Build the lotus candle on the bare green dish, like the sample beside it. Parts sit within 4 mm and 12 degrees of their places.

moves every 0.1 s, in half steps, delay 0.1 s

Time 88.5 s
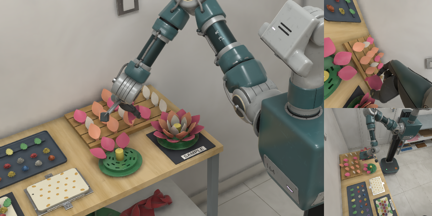C535 R467726568539586534437498578026t515518624i515575625m507544565r490542558l479541552e518627564

R503508425
R501516444
R500516465
R501512483
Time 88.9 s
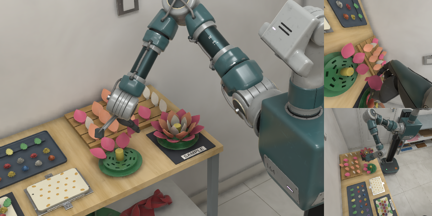C535 R467728556540586533439498579026t515518624i515575625m507544565r490542558l479541552e512631562

R502506495500500500500
hold
R503498499
hold
hold
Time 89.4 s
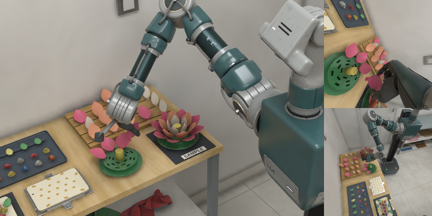C535 R467730555540586533439498579026t515518624i515575625m507544565r490542558l479541552e510633562

R503500499
R502504501498498499500
R501512503496498498500
R503520503496498498500
R503530503496498498500
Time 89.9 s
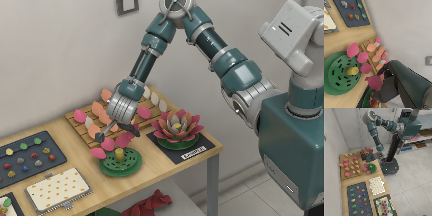C535 R467732555540586531438500578026t515518624i515575625m507544565r490542558l479541552e509635563

R502536501
R502532501
R503526499499500502500
R503516499
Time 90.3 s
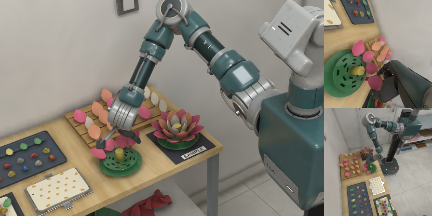C535 R467740556540586531438502578026t515518624i515575625m507544565r490542558l479541552e507640564

R503506499
hold
hold
hold
R503500499
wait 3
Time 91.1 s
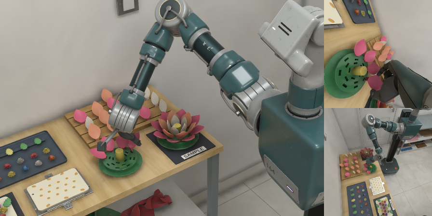C535 R467741556540586530438501578026t515518624i515575625m507544565r490542558l479541552e507640564

R503500497503500499500
R502502495504500500500
R502508496e488504493
R503510499
R504506500
